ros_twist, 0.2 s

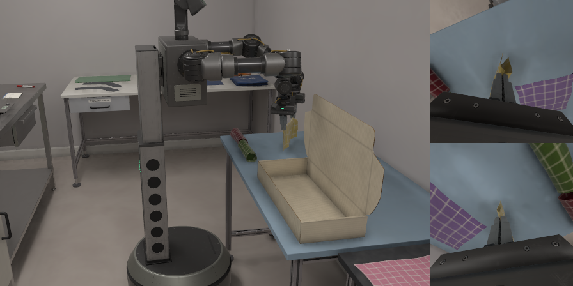R 524 -104 136, 7 4 -100, -83 56 -4, 2. L 645 75 136, -1 -8 -100, 83 -56 4, 2. Base. Camera -221 -1989 776, 20 92 -34, 98 -21 -1

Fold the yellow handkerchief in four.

right_twist: {linear: {x: -0.033, y: -0.044, z: 0.009}, angular: {x: -0.01, y: -0.04, z: -0.54}}
right_gripper: {position: 0.003}
left_twist: {linear: {x: 0.059, y: -0.114, z: 0.007}, angular: {x: -0.03, y: 0.00, z: -0.54}}
left_gripper: {position: 0.003}
cmd_vel: {linear: {x: 0.000, y: 0.000}, angular: {z: 0.00}}
